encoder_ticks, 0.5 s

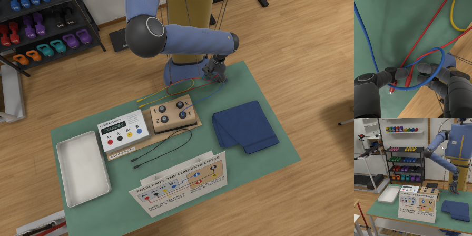R joints 83 3 -129 112 -55 -20 -29, 463 81 6, -1 0 -100, -72 -69 0, 18, tips 0 -22 158, 15 18 160, -15 20 160. Torso joints 928. Base. Camera 1032 -166 1047, -30 0 -95, 9 100 -3
2993,2082,583,3317,1422,1822,1715,18,0,-22,158,15,18,160,-15,20,160,928,0,0,2048

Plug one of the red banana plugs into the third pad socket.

3010,2080,588,3333,1416,1832,1731,24,0,-26,159,15,21,160,-15,21,160,927,0,0,2048
